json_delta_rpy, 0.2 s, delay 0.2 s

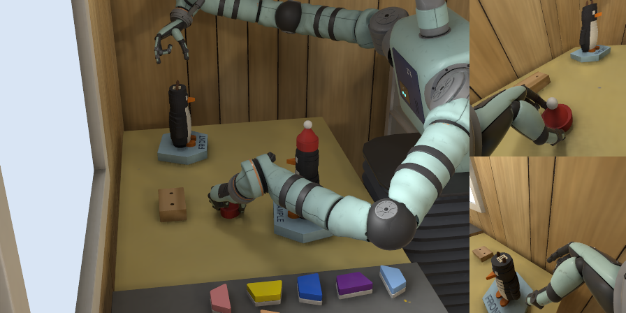R 677 -358 222, -16 61 -77, 97 25 -1, 44, tips 13 0 105, 12 78 106, 6 36 62. L 560 107 17, -17 -47 -87, -94 33 0, 27, tips 13 -11 104, 12 -63 105, 5 -38 53. Base. Camera 625 1406 805, -6 -89 -45, -100 8 -2

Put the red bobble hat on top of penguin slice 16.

{"right": {"position": {"x": -15.2, "y": 45.3, "z": 3.7}, "rotation": {"roll": -0.2, "pitch": 0.1, "yaw": -1.4}, "grip": 0.57}, "left": {"position": {"x": 0.1, "y": 0.0, "z": 0.8}, "grip": 0.39, "thumb": {"thumb_x": 0.0, "thumb_y": 2.3, "thumb_z": 0.1}, "index": {"index_x": -0.1, "index_y": -2.1, "index_z": 0.1}}}
